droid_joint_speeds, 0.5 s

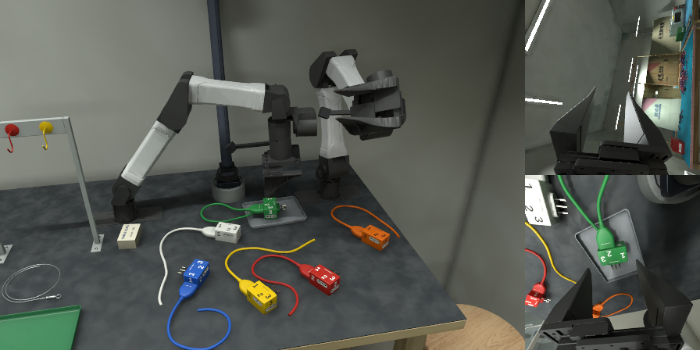R joints 80 37 60 79 90 -1, 131 93 96, 0 5 -100, -99 15 0, 75. L joints -8 -16 133 -69 42 102, 383 190 412, 60 -67 45, 56 -5 -83, 50. Camera 1129 -90 704, -86 15 -49, 18 98 -1

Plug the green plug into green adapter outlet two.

[0.00, 0.00, -0.02, 0.03, 0.00, 0.00, 0.00, 0.00, 0.00, 0.00, 0.00, 0.00, 0.00, 0.33]
